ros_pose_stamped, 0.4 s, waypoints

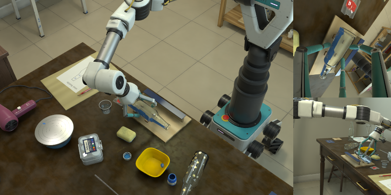R 564 -188 51, -51 1 -86, -86 2 51, 62, tips 0 -48 199, 28 17 199, -26 18 199. Camera 1181 463 1087, -47 -48 -74, -70 72 -3
pose: {position: {x: 0.5642, y: -0.1875, z: 0.0511}, orientation: {x: 0.674, y: -0.689, z: -0.189, w: 0.188}}
gripper: {position: 0.0624}
thumb: {thumb_x: 0.0000, thumb_y: -0.0484, thumb_z: 0.1992}
index: {index_x: 0.0285, index_y: 0.0171, index_z: 0.1985}
middle: {middle_x: -0.0257, middle_y: 0.0177, middle_z: 0.1995}

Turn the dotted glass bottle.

pose: {position: {x: 0.5642, y: -0.1876, z: 0.0500}, orientation: {x: 0.674, y: -0.689, z: -0.189, w: 0.188}}
gripper: {position: 0.0961}
thumb: {thumb_x: 0.0000, thumb_y: -0.0586, thumb_z: 0.1993}
index: {index_x: 0.0468, index_y: 0.0265, index_z: 0.1990}
middle: {middle_x: -0.0485, middle_y: 0.0279, middle_z: 0.1985}
